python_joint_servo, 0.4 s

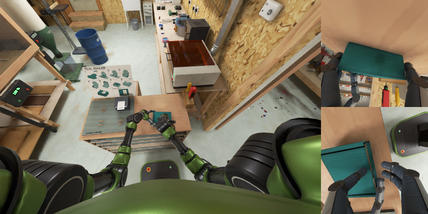R joints -34 -10 110 -34 -68 -129, 436 -61 942, 10 -1 -99, -97 22 -10, 32, tips 0 -25 145, 12 24 146, -12 24 146. L joints -10 -2 87 35 -40 -164, 513 4 910, 1 -71 -70, 99 8 -7, 126, tips 0 77 144, 12 -77 146, -12 -76 145. Torso joints 770. Base. Camera 101 -6 1761, 52 -5 -85, -9 -100 0
right.servo_j([-0.590, -0.170, 1.913, -0.585, -1.188, -2.257])
right.gripper.move(0.032)
right.move_thumb(0.000, -0.025, 0.145)
right.move_index(0.012, 0.024, 0.146)
right.move_middle(-0.012, 0.024, 0.146)
left.servo_j([-0.179, -0.032, 1.526, 0.611, -0.695, -2.870])
left.gripper.move(0.126)
left.move_thumb(0.000, 0.077, 0.144)
left.move_index(0.012, -0.077, 0.146)
left.move_middle(-0.012, -0.076, 0.145)
torso.move(0.770)
base.move(0.000, 0.000, 0.000)

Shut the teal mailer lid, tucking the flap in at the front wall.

right.servo_j([-0.588, -0.164, 1.972, -0.569, -1.243, -2.298])
right.move_thumb(0.000, -0.026, 0.145)
right.move_index(0.012, 0.024, 0.147)
right.move_middle(-0.012, 0.023, 0.146)
left.move_thumb(0.000, 0.078, 0.144)
left.move_index(0.012, -0.074, 0.146)
left.move_middle(-0.012, -0.077, 0.146)
